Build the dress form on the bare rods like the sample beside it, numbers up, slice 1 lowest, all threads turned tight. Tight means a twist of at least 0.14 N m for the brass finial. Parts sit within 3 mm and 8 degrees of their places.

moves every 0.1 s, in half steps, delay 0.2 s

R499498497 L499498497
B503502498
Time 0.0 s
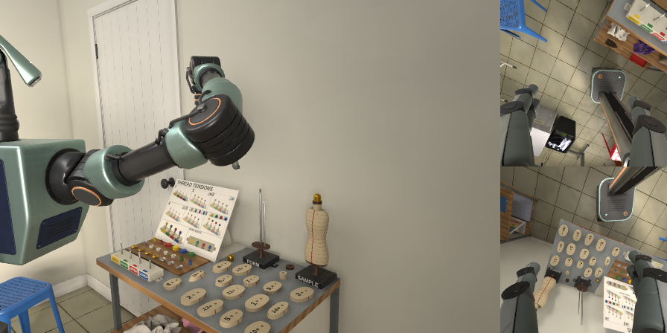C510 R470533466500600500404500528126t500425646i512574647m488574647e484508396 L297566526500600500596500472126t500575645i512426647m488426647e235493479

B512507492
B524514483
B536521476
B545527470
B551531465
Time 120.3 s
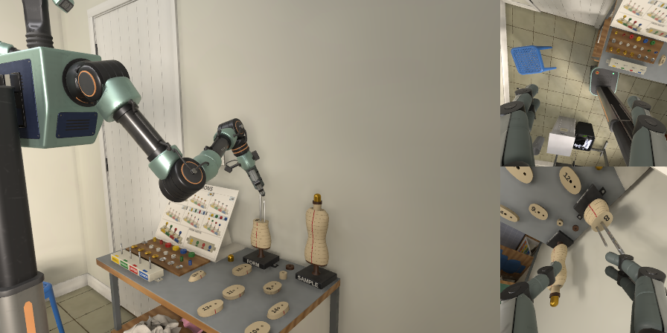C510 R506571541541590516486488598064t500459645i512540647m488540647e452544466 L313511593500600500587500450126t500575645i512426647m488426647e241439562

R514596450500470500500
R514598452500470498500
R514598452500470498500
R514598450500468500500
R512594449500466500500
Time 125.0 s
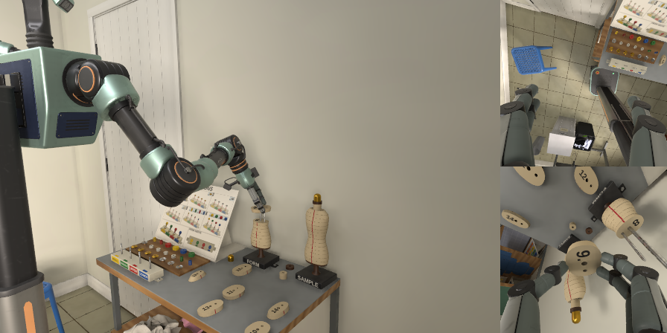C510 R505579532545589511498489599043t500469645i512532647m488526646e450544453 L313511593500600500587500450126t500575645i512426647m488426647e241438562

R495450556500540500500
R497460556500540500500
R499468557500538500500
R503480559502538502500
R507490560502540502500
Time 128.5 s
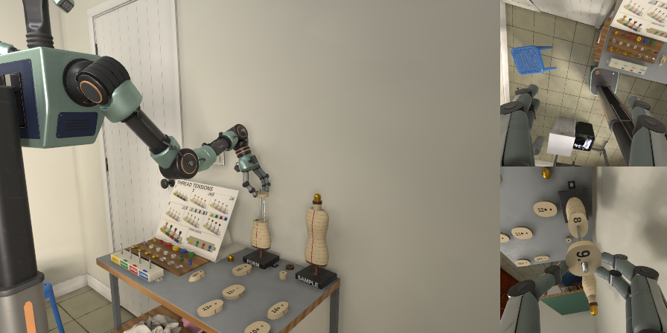C510 R506577561538590479567489573043t500469645i512532647m488527646e441540508 L313512593500600500587500450126t500575645i512426647m488426647e241438562

R500564498
R498574498
R499568496
R501552496
R500536498
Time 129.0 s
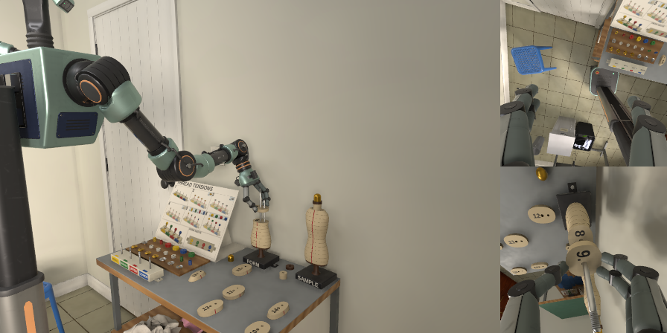C510 R506592561538590479567489573043t500469645i512532647m488527646e439542507 L313512593500600500587500450126t500575645i512426647m488426647e241439562

R498518498t500508498i500490498m500495498
R498506498t500503500i500497500m500498500
Rt500499500i500501500m500501500
R500498498500500502500t500498500i500502500m500502500
Rt500497500i500503500m500504500
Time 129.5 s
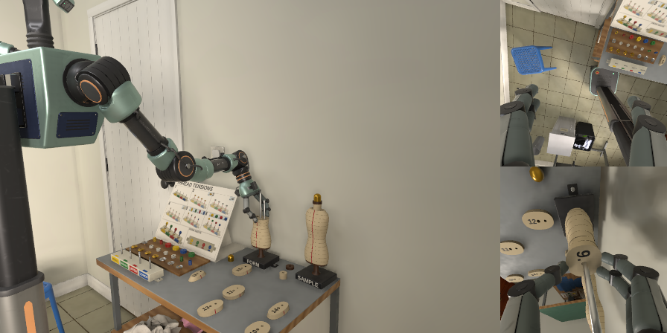C510 R506601561538590479567489573044t500469646i512533647m488527646e438542508 L313512593500600500587500450126t500575645i512426647m488426647e241439562

Rt500496500i500504500m500505500
Rt500496500m500507500
Ri500500499
hold
hold
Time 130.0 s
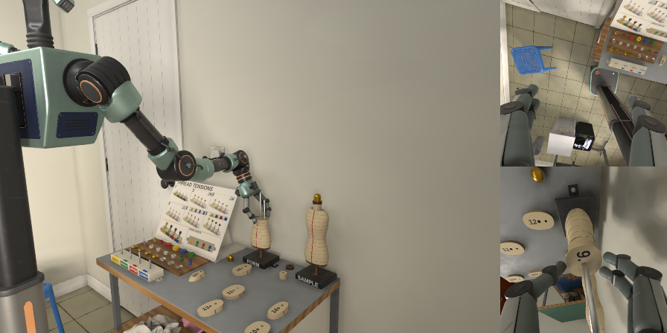C510 R506601561537590478567490573053t500465646i512537647m488532646e439542508 L313512593500600500587500450126t500575645i512426647m488426647e241438562

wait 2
R499492496t500493500i500507500m500508500
R499484496500496500500
R501468496500484500500
R501452496500470500500
R499434494500462500500
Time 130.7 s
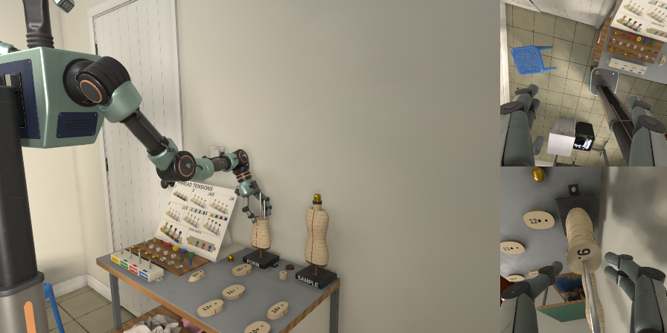C510 R505600561537590479566490574065t500459646i512540647m488540647e439542507 L313512593500600500587500450126t500575645i512426647m488426647e241438562

R499420494500460500500
R501412496500460500500
R503414496500462500500
R501428496500462500500
R499440492500462500500
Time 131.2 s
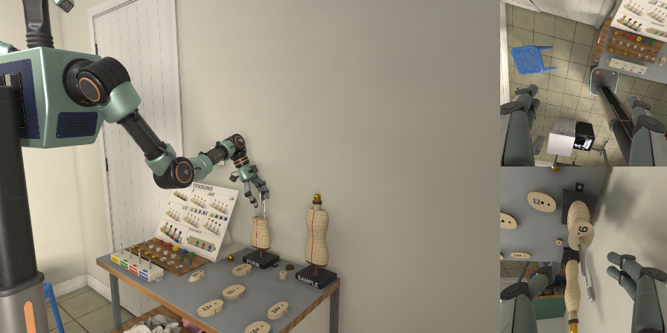C510 R506582561542590492539490592069t500457646i512542646m488543646e439546500 L313512593500600500587500450126t500575645i512426647m488426647e241438562

R491450470500462500500
R483464445502464502500
R477484415501464504500
R482506400503466505500
R488528395501470504500
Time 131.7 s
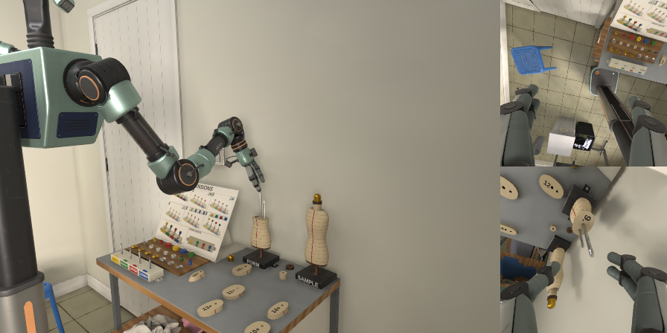C510 R504567555542590507505489599069t500457646i512543646m488543646e444547487 L313512593500600500587500450126t500575645i512426647m488426647e241438562

R494544396501474506500
R501556407501476506500
R504564412501476506500
R505570416501476506500
R507574416501476506500
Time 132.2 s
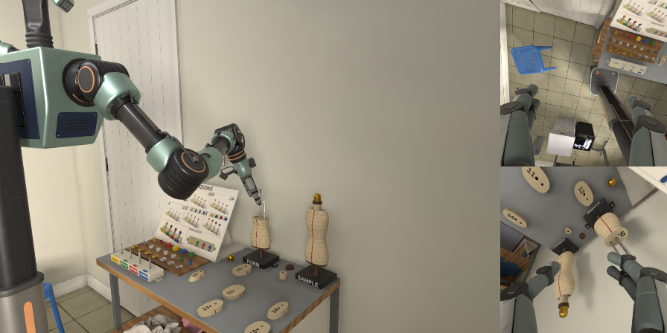C510 R501575530536591519479488597069t500457646i512543646m488543646e458534444 L313511592500600500587500450126t500575645i512426647m488426647e241438562

R509574420501476506500
R509576418499472504500
R509576416500468502500
R509574418500468502500
R505568418502468500500
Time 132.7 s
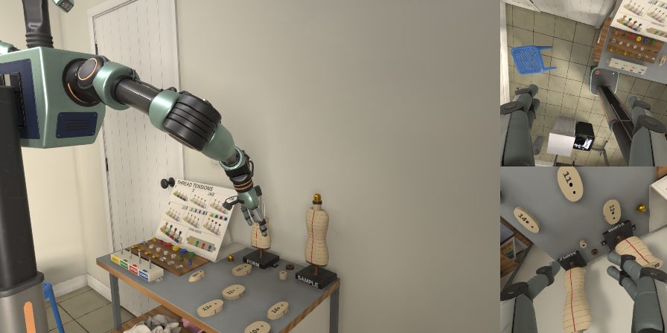C510 R503595509526593526458487590069t500457646i512543646m488543646e468504426 L313512593500600500587500450126t500575645i512426647m488426647e241438562

R501566415502468498500
R500558413501472496500
R496556410501476494500
R493554406501480494500
R489552403501486494500
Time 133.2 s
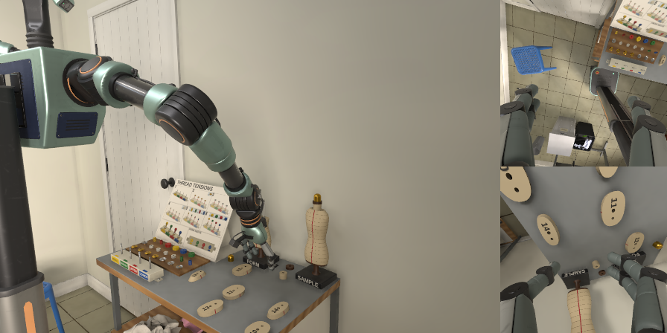C510 R504614487518592533434486574069t500457646i512543646m488543646e465502421 L313511593500600500587500450126t500575645i512426647m488426647e241438562

R487548405501494492500
R485546406501498492500
R485538417501500492500
R487530429501500494500
R493518454501500496500
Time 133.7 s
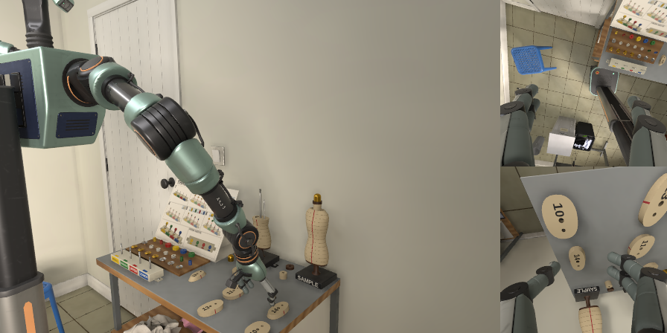C510 R502627463520591537427489567069t500457646i512543646m488543646e454509413 L313511593500600500587500450126t500575645i512426647m488426647e241438562

R497506481
hold
hold
hold
hold
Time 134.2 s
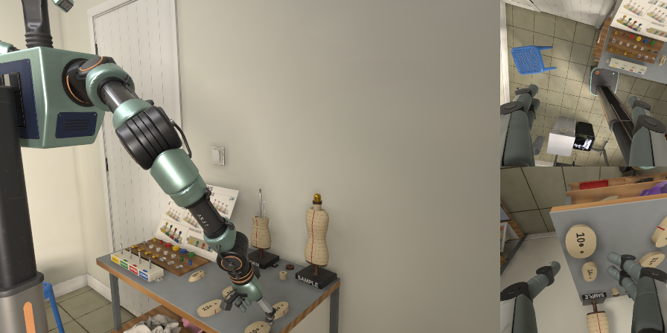C510 R500632452523590537426491567069t500457646i512543646m488543646e449512411 L313511593500600500587500450126t500575645i512426647m488426647e241438562

hold
R498500502
hold
R498498502
hold
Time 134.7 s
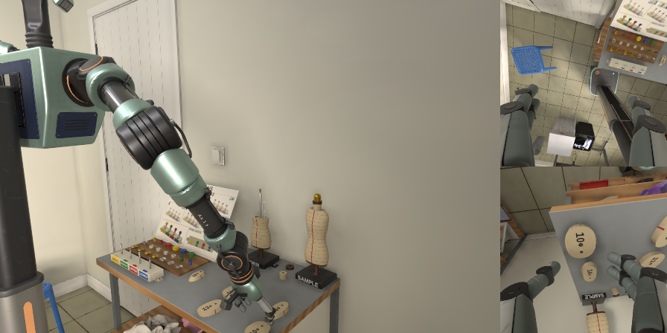C510 R500632453523590537426491567069t500457646i512543646m488543646e449512411 L313511593500600500587500450126t500575645i512426647m488426647e241438562

hold
R500520500
R502540500
R500548500
R498540500t500504500i500496500m500496500
